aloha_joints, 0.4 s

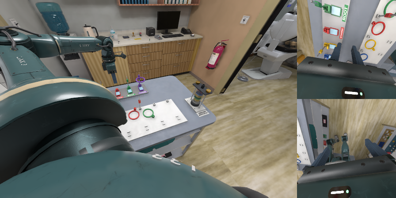R joints 133 56 -105 118 -59 98 -119, 351 -224 359, 0 0 -100, 0 -100 0, 110. L joints 38 106 -50 92 -77 80 -34, 303 601 194, 0 0 -100, -41 -91 0, 33. Torso joints 433. Base. Head 46 44. Camera 86 60 545, 50 52 -69, 72 -69 0
[0.664, 1.853, -0.864, 1.612, -1.352, 1.390, -0.593, 0.30, 2.330, 0.970, -1.838, 2.052, -1.031, 1.708, -2.080, 1.00, 0.433, 0.000, 0.000, 0.000, 0.811, 0.767]

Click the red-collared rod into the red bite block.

[0.627, 1.716, -0.709, 1.886, -1.470, 1.462, -0.198, 0.30, 2.330, 0.971, -1.838, 2.052, -1.031, 1.707, -2.080, 1.00, 0.433, 0.000, 0.000, 0.000, 0.811, 0.767]
